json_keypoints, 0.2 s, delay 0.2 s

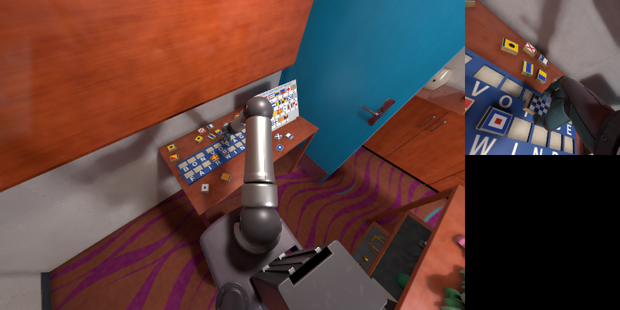R 678 -212 84, 0 -9 -100, 100 3 0, 23, tips 15 20 124, 15 72 125, 7 44 63, -10 42 56, -22 42 51. Base. Camera 8 117 900, 52 -29 -81, -48 -88 0
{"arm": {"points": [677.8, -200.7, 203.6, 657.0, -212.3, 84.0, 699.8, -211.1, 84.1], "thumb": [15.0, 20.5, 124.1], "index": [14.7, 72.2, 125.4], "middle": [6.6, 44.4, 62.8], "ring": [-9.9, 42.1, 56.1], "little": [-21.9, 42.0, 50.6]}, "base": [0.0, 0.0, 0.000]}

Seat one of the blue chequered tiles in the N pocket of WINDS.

{"arm": {"points": [637.3, -275.8, 178.3, 626.4, -292.0, 59.1, 654.0, -288.0, 59.3], "thumb": [15.0, 33.5, 122.1], "index": [17.1, 58.6, 122.6], "middle": [6.6, 45.4, 62.8], "ring": [-9.9, 43.1, 56.1], "little": [-21.5, 42.0, 50.4]}}
